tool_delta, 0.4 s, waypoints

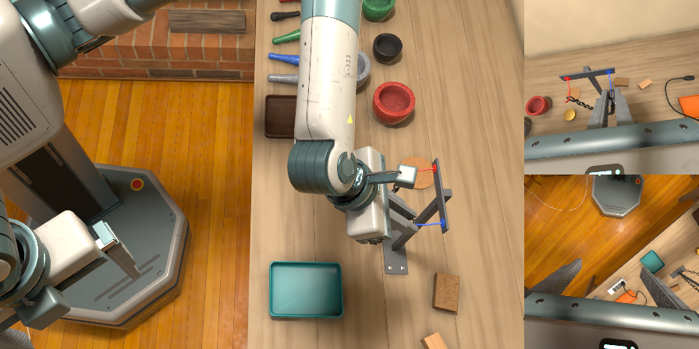R -205 572 96, 0 100 0, 79 0 61, 128. L 249 746 259, 64 77 -1, -3 0 -100, 14. Camera 1862, 1 91 42, 100 -1 0

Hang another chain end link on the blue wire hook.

R500500500500500500500 L499500509500500500486
